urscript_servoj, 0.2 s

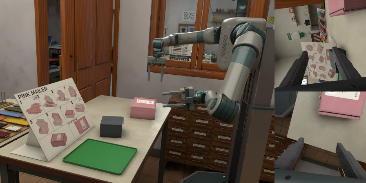R joints 79 52 -90 121 79 -86 -18, 508 -255 203, 0 0 -100, 100 -4 0, 80. L joints 28 41 -99 132 -59 -93 2, 459 145 163, 99 -5 -15, -15 1 -99, 60. Torso joints 813. Base. Camera 566 1473 535, 4 -97 -24, -100 -5 6
servoj([1.3723, 0.9082, -1.5663, 2.1099, 1.3807, -1.5010, -0.3191]) # right
rq_move(95) # right
servoj([0.4868, 0.7079, -1.7195, 2.3103, -1.0333, -1.6314, 0.0286]) # left
rq_move(135) # left
set_torso([0.813])
set_base([0.000, 0.000, 0.0000])

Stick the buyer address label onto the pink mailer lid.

halt
